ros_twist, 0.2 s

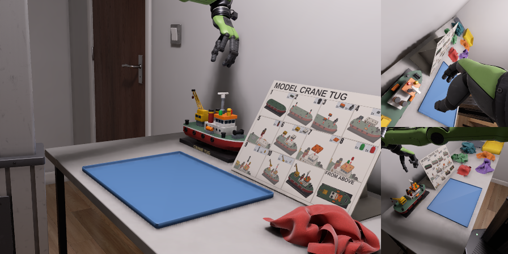R 272 -691 315, 7 31 -95, -98 -17 -13, 60, tips 15 9 124, 24 84 125, 7 84 125, -10 40 66. Base. Camera -981 -121 397, 91 -34 -22, -35 -94 2

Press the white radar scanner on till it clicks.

twist: {linear: {x: -0.016, y: 0.040, z: 0.030}, angular: {x: 0.49, y: -0.17, z: 0.48}}
gripper: {position: 0.060}
thumb: {thumb_x: 0.000, thumb_y: 0.000, thumb_z: 0.000}
index: {index_x: 0.000, index_y: 0.000, index_z: 0.000}
middle: {middle_x: 0.000, middle_y: 0.000, middle_z: 0.000}
ring: {ring_x: 0.000, ring_y: 0.000, ring_z: 0.000}
cmd_vel: {linear: {x: 0.000, y: 0.000}, angular: {z: 0.00}}
